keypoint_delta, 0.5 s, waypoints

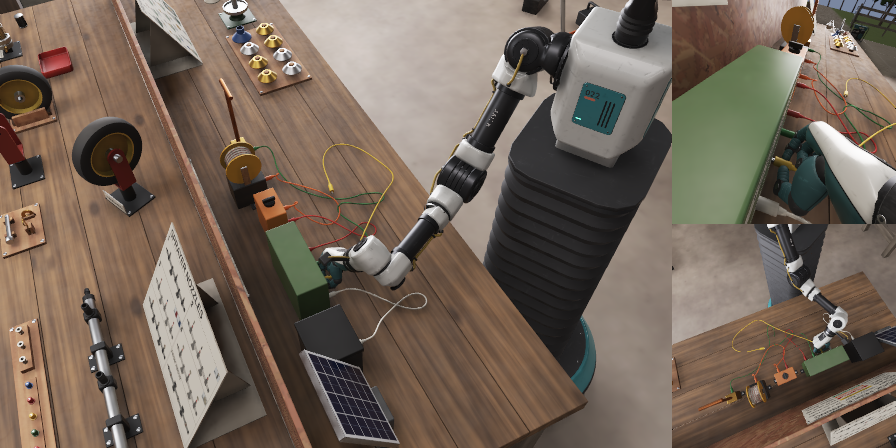R -95 1278 849, -35 91 -22, -36 9 93, 0, tips 17 35 106, 19 57 108, 7 45 63, -10 43 57, -22 42 51. Base. Camera 1313, -4 78 63, 100 5 0

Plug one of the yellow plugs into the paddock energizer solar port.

R491497493496500502499499493t503519488i504481487m500500500r500500500l500500500 B500500500
